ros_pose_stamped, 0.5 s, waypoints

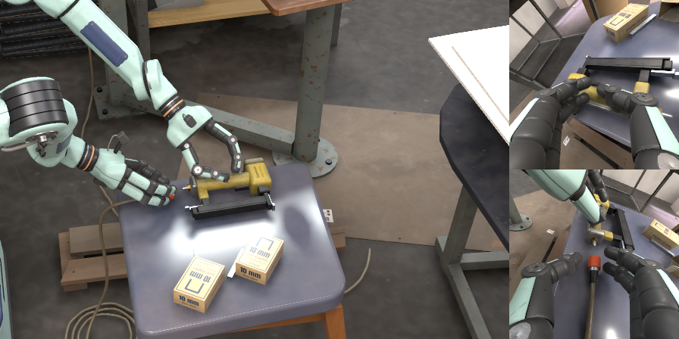R 680 -110 514, 84 -15 -53, -3 -97 24, 35, tips 0 -31 178, 15 26 178, -15 27 178. L 832 -114 537, 52 -64 -56, -85 -38 -36, 10, tips 0 16 175, 15 -14 177, -15 -19 177. Camera 450 -1473 1852, 23 70 -68, 96 -28 4
right_pose: {position: {x: 0.6796, y: -0.1104, z: 0.5140}, orientation: {x: 0.873, y: 0.046, z: 0.473, w: 0.113}}
right_gripper: {position: 0.0354}
right_thumb: {thumb_x: 0.0000, thumb_y: -0.0315, thumb_z: 0.1778}
right_index: {index_x: 0.0152, index_y: 0.0260, index_z: 0.1781}
right_middle: {middle_x: -0.0152, middle_y: 0.0268, middle_z: 0.1780}
left_pose: {position: {x: 0.8320, y: -0.1140, z: 0.5371}, orientation: {x: 0.696, y: -0.546, z: 0.456, w: 0.102}}
left_gripper: {position: 0.0096}
left_thumb: {thumb_x: 0.0000, thumb_y: 0.0158, thumb_z: 0.1754}
left_index: {index_x: 0.0152, index_y: -0.0136, index_z: 0.1769}
left_middle: {middle_x: -0.0152, middle_y: -0.0189, middle_z: 0.1772}

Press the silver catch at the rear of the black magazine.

right_pose: {position: {x: 0.7078, y: -0.1553, z: 0.5407}, orientation: {x: 0.886, y: -0.002, z: 0.463, w: 0.033}}
right_gripper: {position: 0.0327}
right_thumb: {thumb_x: 0.0000, thumb_y: -0.0288, thumb_z: 0.1773}
right_index: {index_x: 0.0152, index_y: 0.0260, index_z: 0.1779}
right_middle: {middle_x: -0.0152, middle_y: 0.0271, middle_z: 0.1780}
left_pose: {position: {x: 0.8296, y: -0.1157, z: 0.5190}, orientation: {x: 0.698, y: -0.549, z: 0.447, w: 0.110}}
left_gripper: {position: 0.0000}
left_thumb: {thumb_x: 0.0000, thumb_y: 0.0154, thumb_z: 0.1752}
left_index: {index_x: 0.0152, index_y: -0.0138, index_z: 0.1768}
left_middle: {middle_x: -0.0152, middle_y: -0.0127, middle_z: 0.1768}
